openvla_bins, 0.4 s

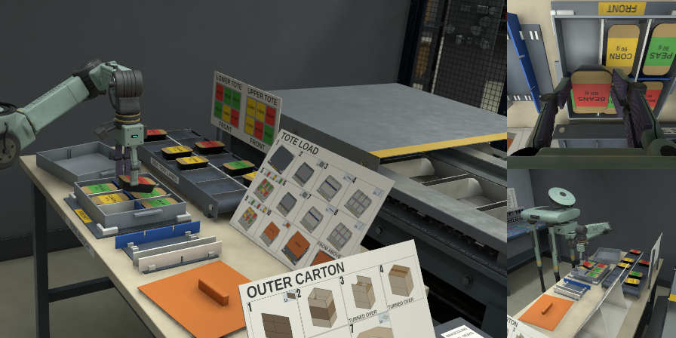R -331 15 1619, -6 93 36, -55 -34 77, 58. Base. Camera 1549, 9 -94 -34

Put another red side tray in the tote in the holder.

107 144 102 125 126 131 114 128 128 128
